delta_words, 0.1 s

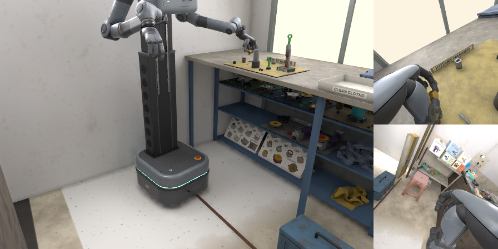R -131 225 1225, 0 100 1, 31 1 -95, 22, tips 17 19 107, 26 73 109, 6 44 75, -13 40 66. L 426 319 1922, 9 97 -25, -89 -4 -45, 4, tips 16 -29 108, 25 -56 108, 6 -44 66, -13 -42 58. Base. Camera 1242, -1 40 92, 100 2 0

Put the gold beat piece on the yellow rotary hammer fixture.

R right 0 open 1t500499500i500500500m500500500r500500500 L left 17 up 7 near 4 tipnear 7 cw 4 tipright 1 close 4t503490496i499508496m500500498r500499499 B500500500
